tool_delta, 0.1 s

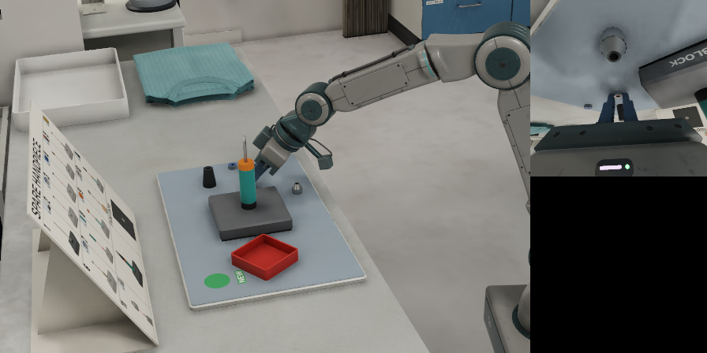R -75 822 1553, -62 77 16, -26 -1 -97, 14. Base. Camera 852, -2 47 88, 100 5 0

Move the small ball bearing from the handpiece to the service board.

R501500502500500500486
